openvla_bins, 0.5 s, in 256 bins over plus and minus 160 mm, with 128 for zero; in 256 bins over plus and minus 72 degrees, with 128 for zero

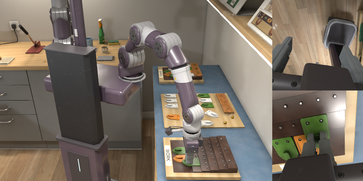R 218 284 1162, 2 88 48, -3 48 -88, 11. L -424 -296 1810, 3 88 48, 92 16 -35, 94. Base. Camera 849, -3 -88 -47

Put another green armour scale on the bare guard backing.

128 126 127 128 129 128 81 128 128 128 128 128 128 255 128 128 128
